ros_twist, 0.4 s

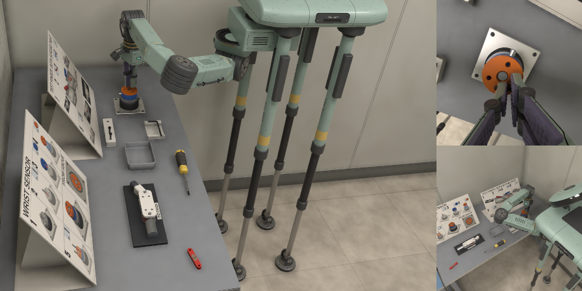R 563 -106 99, 0 0 -100, 40 -92 0, 4. Base. Camera 815 1570 1075, -28 -76 -59, -96 27 11

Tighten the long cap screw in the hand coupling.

twist: {linear: {x: 0.003, y: 0.001, z: 0.000}, angular: {x: 0.00, y: 0.02, z: -2.20}}
gripper: {position: 0.000}
cmd_vel: {linear: {x: 0.000, y: 0.000}, angular: {z: 0.000}}
